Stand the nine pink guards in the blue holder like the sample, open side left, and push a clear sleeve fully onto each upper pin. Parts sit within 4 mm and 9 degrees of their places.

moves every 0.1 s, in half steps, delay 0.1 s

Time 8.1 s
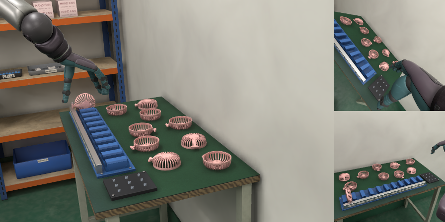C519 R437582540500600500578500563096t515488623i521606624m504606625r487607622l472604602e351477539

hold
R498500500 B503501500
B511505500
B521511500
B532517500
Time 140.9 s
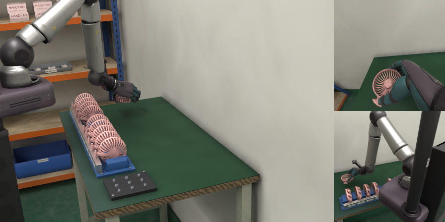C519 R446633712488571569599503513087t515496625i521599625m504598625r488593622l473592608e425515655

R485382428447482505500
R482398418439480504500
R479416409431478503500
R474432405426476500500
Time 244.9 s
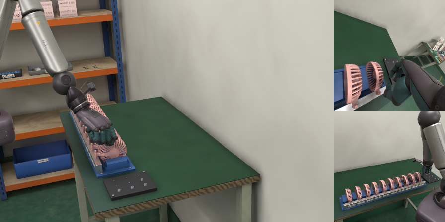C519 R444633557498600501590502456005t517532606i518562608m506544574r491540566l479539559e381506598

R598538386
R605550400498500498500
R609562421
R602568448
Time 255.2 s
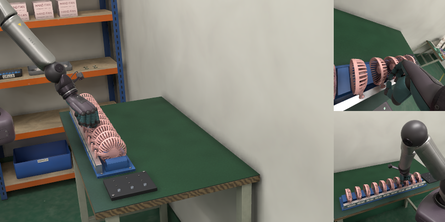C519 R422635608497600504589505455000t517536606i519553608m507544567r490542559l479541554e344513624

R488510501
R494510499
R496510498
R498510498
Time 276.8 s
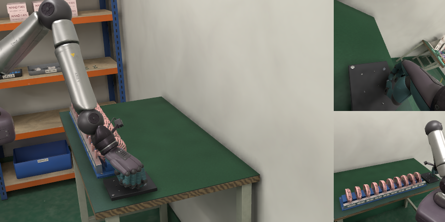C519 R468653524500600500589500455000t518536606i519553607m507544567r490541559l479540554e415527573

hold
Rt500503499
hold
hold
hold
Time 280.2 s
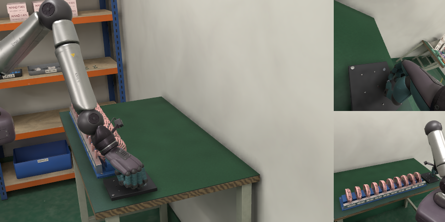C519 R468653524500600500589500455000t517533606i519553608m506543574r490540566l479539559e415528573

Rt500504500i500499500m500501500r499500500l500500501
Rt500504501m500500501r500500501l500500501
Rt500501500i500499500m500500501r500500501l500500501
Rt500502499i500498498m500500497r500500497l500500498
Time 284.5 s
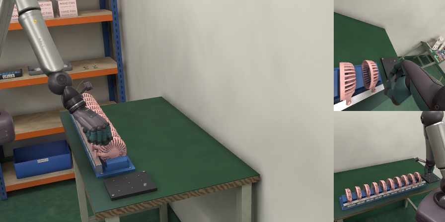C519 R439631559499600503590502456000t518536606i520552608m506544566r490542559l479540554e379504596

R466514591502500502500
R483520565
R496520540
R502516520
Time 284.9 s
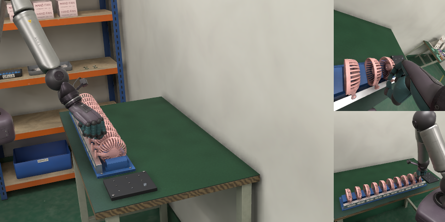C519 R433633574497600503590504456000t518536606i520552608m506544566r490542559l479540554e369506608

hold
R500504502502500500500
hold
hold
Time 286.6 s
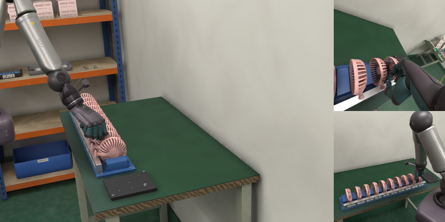C519 R433635577497600504590505456000t518536606i520553608m506544566r490542559l479540554e370507610

R482506500512500485500
R480506500514500485500
R484506498509502489500
R488508499
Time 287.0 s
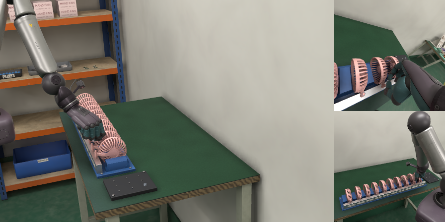C519 R432636578503599510590501456000t518536606i520553608m506544566r490542559l479540554e370509613

R494508499
R496510500
R498510498
R498510498
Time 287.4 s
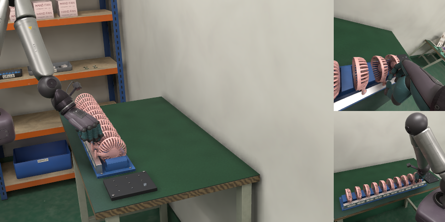C519 R430637578506599512589500455000t518536606i520553608m506544566r490542559l479540554e371511615

hold
hold
hold
hold
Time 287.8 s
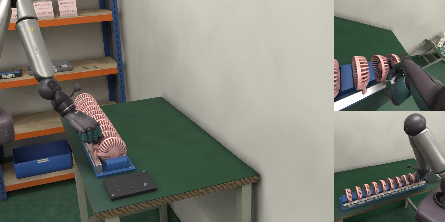C519 R430638578506599512589500455000t518535606i520553608m506544566r490542559l479540554e372512616

R500502498
R500504498
R500506498
R498506498
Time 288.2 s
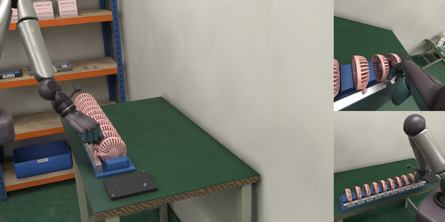C519 R430639578506599512589500455000t518535606i520553608m506544566r490542559l479540554e373513616

R498506498
hold
R498504498
hold
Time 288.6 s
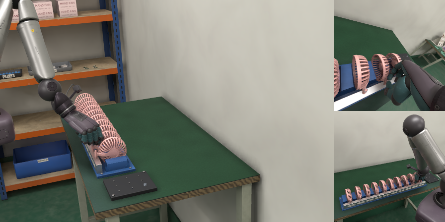C519 R430639578506599512589500455000t518535606i520553608m506544566r490542559l479540554e373513617

Rt500503499l500499500
hold
hold
Rt500501499i500498499
Rt500501500i500500501l500501500
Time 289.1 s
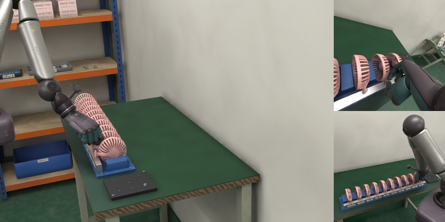C519 R430639578506599512589500455000t518535606i520553608m506544566r490542559l479539554e373514617

Rt500498500i500502500
Rt500496500i500505500
Rt500493502i499510500m500500502r500500502l500500501
Rt500497501m500500505r500499504l500500502
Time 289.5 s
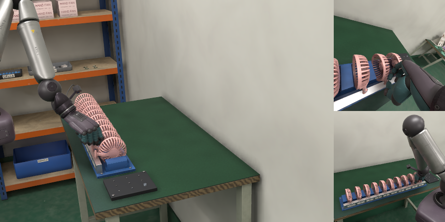C519 R430640578506599512589500455001t518534606i520555608m506544566r490542559l478540554e374514617

R500498498t500501500i499505500m500500506r500499505
Ri499501500m500500505r500499504l500500502
Rm500500503r500499503
Rl500500502
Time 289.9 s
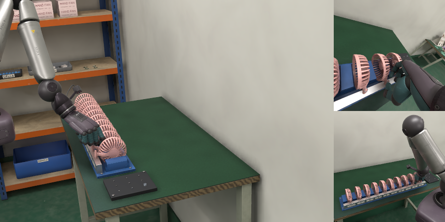C519 R430640578506599512589500455006t518532606i518563608m506544573r490541564l478540557e374514617

R498492496m500500501r500500502
R497480494l501499502
R503468470498500500500l501499502
R517460433496500502500l500499501
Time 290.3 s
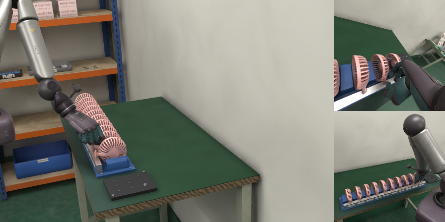C519 R430638577506599512589500455006t518533606i518563608m506543574r490540566l479540559e373513616

R539464399494500503500l500500501
R559474377494500503500
R574486373494500503500e579490400
R583496374494500503500e584504404
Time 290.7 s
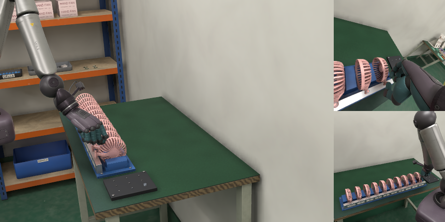C519 R437633562505600509589500455006t518533606i518563608m506543574r490541566l479539560e378507603

R589504379491500505500
R595514381491500505500
R598524388492500503500
R603534396494500503500
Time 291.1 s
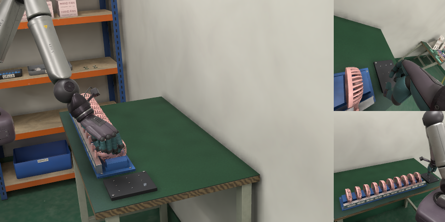C519 R451634543502600504590501456006t518533606i518563608m506543574r490541566l479539560e391508588

R606548410494500501500
R610562427494500501500e589576441
R598572452e584584465
R577570476e570580487
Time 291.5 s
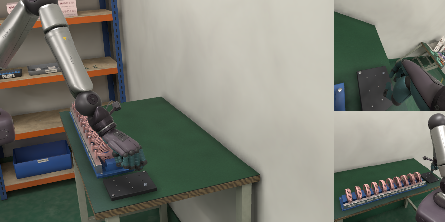C519 R469642529500600501590501456006t518533606i518563608m506543574r490541566l479539560e405516574

R549558493
R524542500
R510526503
hold
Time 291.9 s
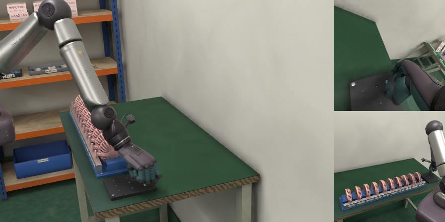C519 R477652527500600500590501456006t518533606i518563608m506543574r490541566l479539560e415527572

hold
R498500500
R498500500
hold
hold
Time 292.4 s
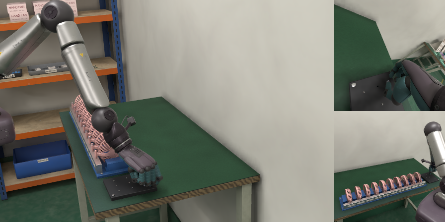C519 R477653527500600500590500456006t518533606i518563608m506543574r490541566l479539560e416529574

hold
R498498502
hold
R496498502
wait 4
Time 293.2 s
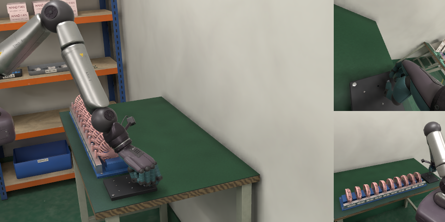C519 R477653527500600500590500456006t518533606i518563608m506543574r490541566l479539560e416530574

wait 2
Rt500504500i501495500
hold
Ri501495500
Rt500502500i500495500
Rt500497500i500495500
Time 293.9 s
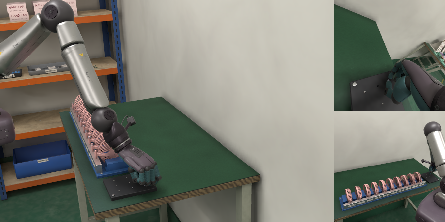C519 R477653527500600500590500456000t518536606i519558608m506543574r490541566l479539560e416529574

R500500500i500495499
Rt500499500i500498499
Rt500503499i500498498m500500498r500500497l500500498
Rt500504500i500498500m500500501r499500500l501500500
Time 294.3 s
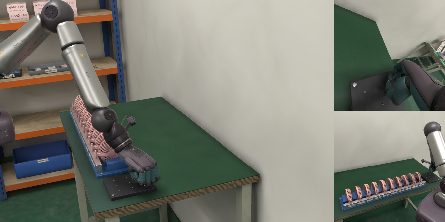C519 R477653527500600500590500456000t518534606i519553608m506543574r490541566l479539560e416530574

Rt500501499i500498499m500500501
Rt500501499i500497499m500500498r500500499l500500498
Rm500500497r500500497
Rt501503499i501496498m500500497l500500497
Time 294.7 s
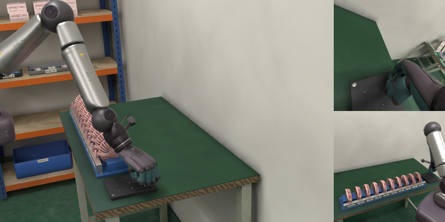C519 R477653527500600500590500456000t518535606i519553608m506543573r490540565l479539558e416530574

Rm500500497r500500497l501500498
Rt500503499m500500497r500500497l501501498
Rm500500497l501501498
Rl501499500
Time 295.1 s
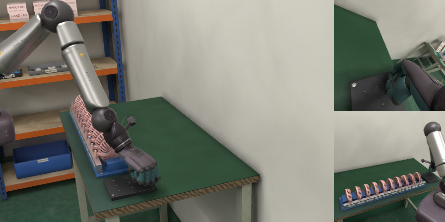C519 R477653527500600500590500456000t518535606i519552608m507543569r490540561l479540555e416530574

Rl501499500
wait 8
R498498500
R498496500
R498494500
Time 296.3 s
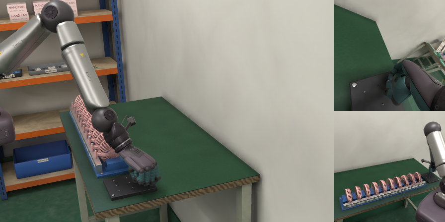C519 R477653527500600500590500456000t518535606i519552608m507543568r490540560l479539555e416530574

R498490500
R498488500
R496486500
R492480499
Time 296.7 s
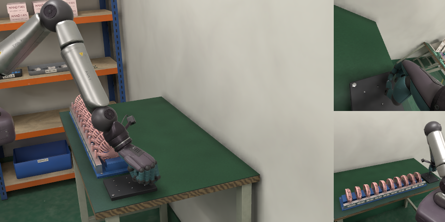C519 R477652527500600500590500456000t517535606i519552608m507543568r490540560l479539555e416529573

R486472499
R472458501
R457446506500500502500
R436436519
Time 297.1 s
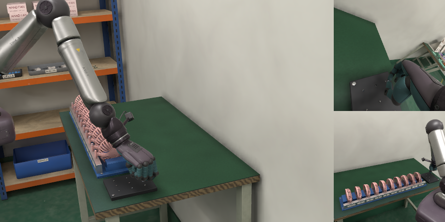C519 R476648527500600500590500456000t518535606i519552608m507543568r490540560l479539555e413525572

R418432538502500502500
R406436557
R402446572504500502500
R401458582
